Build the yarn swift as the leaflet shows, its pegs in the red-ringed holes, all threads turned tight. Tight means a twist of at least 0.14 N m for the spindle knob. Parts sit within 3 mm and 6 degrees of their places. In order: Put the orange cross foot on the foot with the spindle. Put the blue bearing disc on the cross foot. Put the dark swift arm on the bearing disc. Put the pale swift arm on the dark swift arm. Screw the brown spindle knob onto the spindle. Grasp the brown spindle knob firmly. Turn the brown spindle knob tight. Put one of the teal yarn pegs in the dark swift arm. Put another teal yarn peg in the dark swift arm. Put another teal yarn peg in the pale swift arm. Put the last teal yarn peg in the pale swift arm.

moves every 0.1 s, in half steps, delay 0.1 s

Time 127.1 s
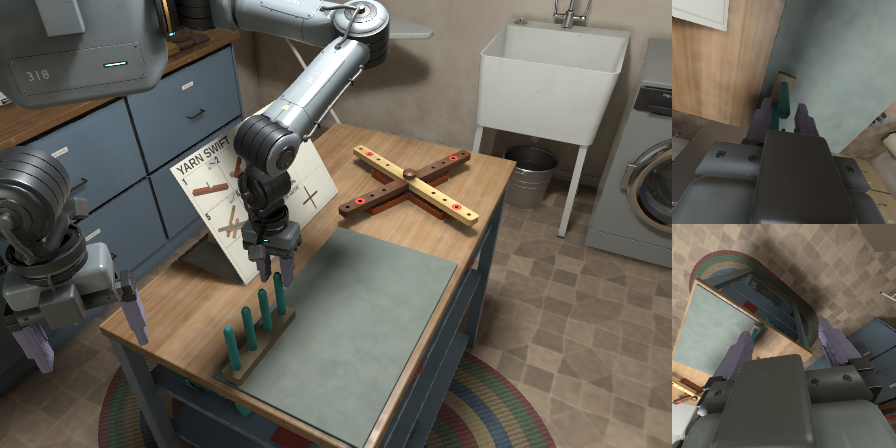C538 R428617345500600500406500465094e368562400 L468668425500600500595500468036e511570477

hold
L502500500500500500464
hold
hold
hold
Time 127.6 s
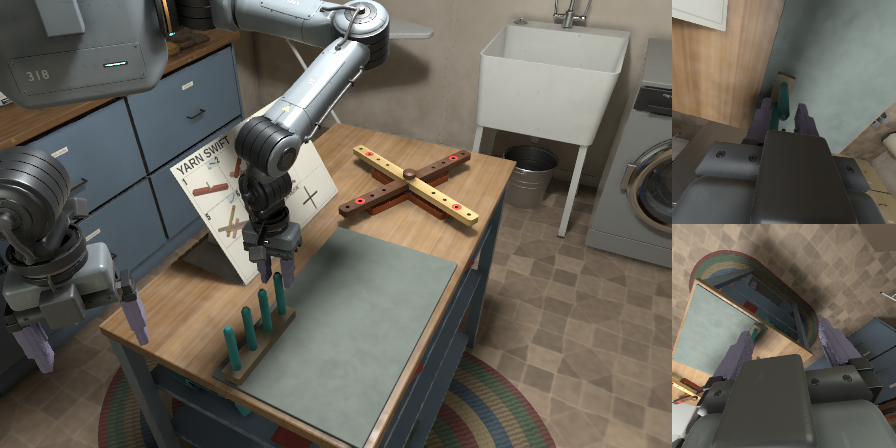C538 R428617345500600500406500465094e368562400 L469668425500600500595500468036e511570477

hold
hold
hold
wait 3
L500478500500500500509
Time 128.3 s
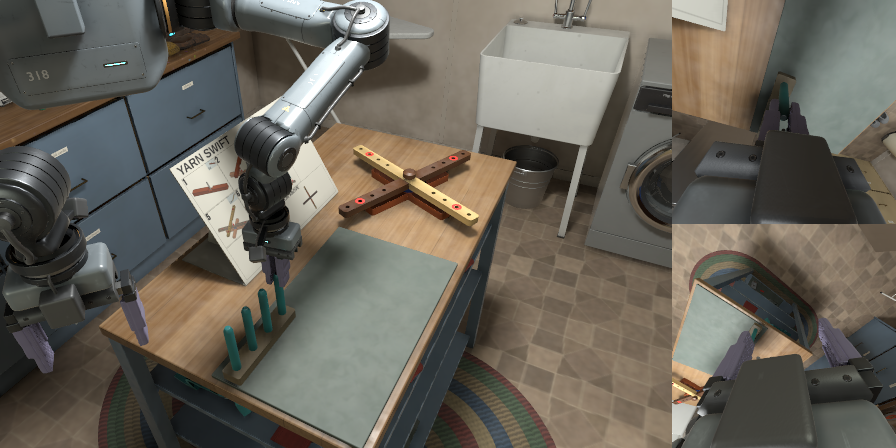C538 R428617345500600500406500465094e368562400 L469668425500600500595500468016e511570478

L502454504
L517436521e516456531
L535432544500498500500e523434554
L552446563500496500500e527444580
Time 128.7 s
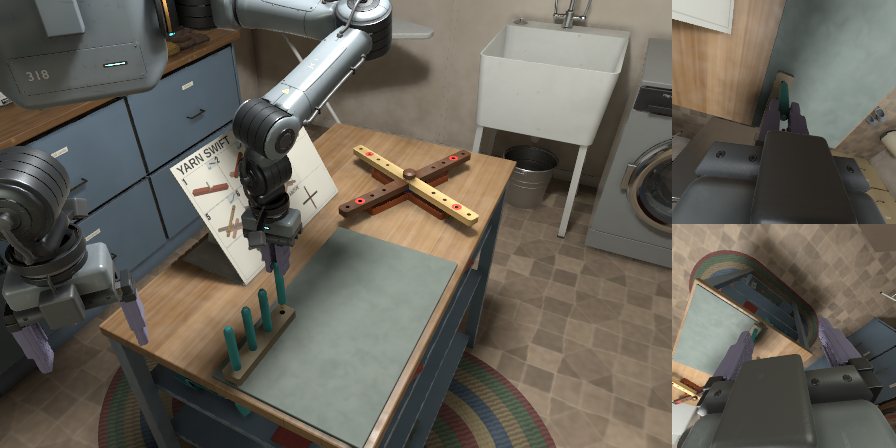C538 R428617345500600500406500465094e368562400 L470659427500600500595500468016e513564481

L559466578502496500509e527474604
L563480584502496500509e521496612
L565488584500496500500e512506619
L567494584500494500509
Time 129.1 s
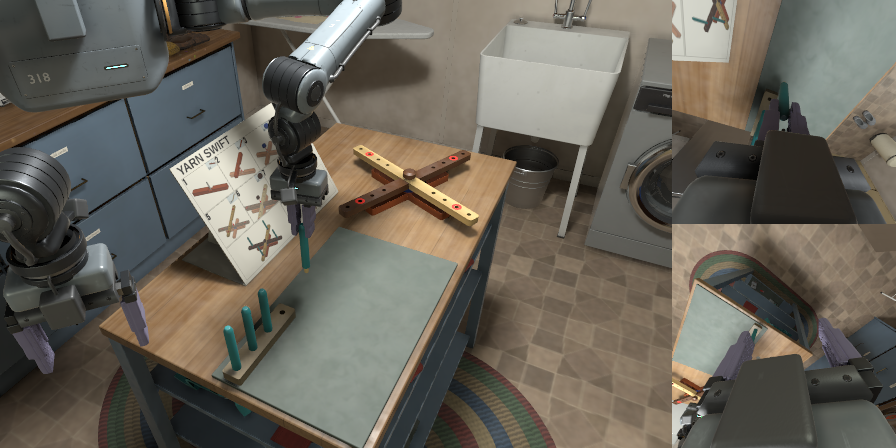C538 R428617345500600500406500465094e368562400 L483650444500600500596500471016e518557502

L567500586
L569500587500496500500
L569500585500494500500
L567500586502494498500
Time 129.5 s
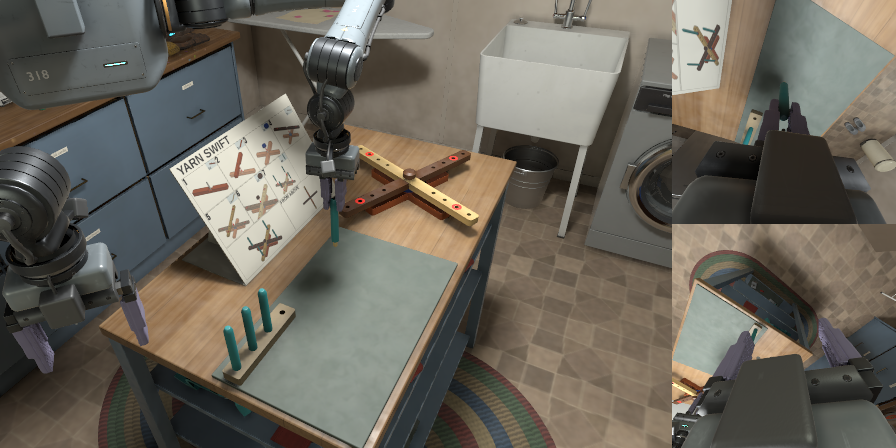C538 R428617345500600500406500465094e368562400 L498650462499600499597500475017e517560530

L567500584502494498500
L567500584500494500500e460502586
L567500584e461486576
L567500586500496500500e464472564
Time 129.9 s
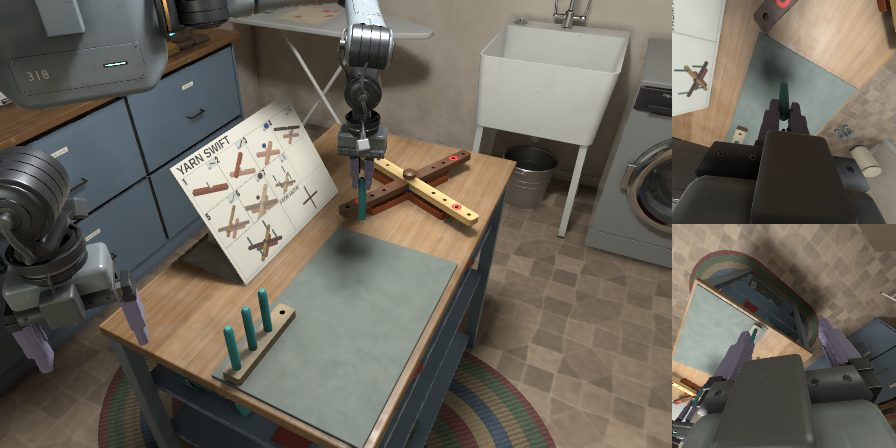C538 R428617345500600500406500465094e368562400 L513650481500600500598500479017e510563551

L569500585500494500500e467462550
L569500585500494498500e469454542
L567498584500496498500e474462532
L567498584500496500500e478466525
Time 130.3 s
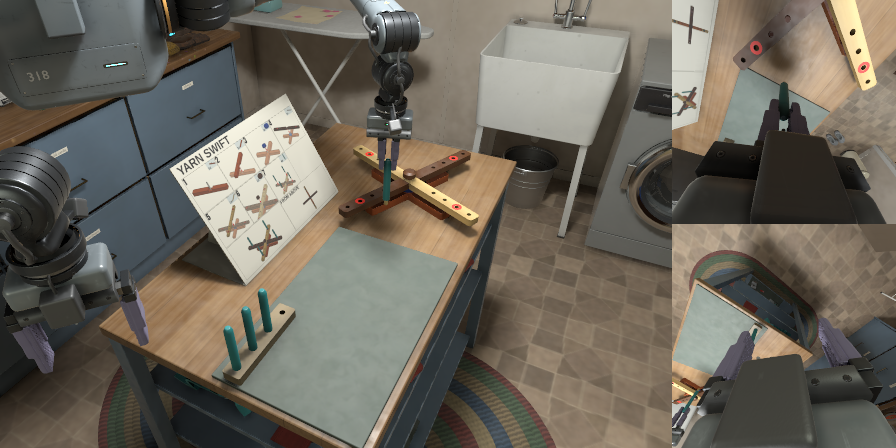C538 R428617345500600500406500465094e368562400 L528650500500600500599500483017e502555563

L569500585500494500500e483472517
L569500587500494498500e487482513
L567500586500494498500e489490509
L565500584500494500500e496496504
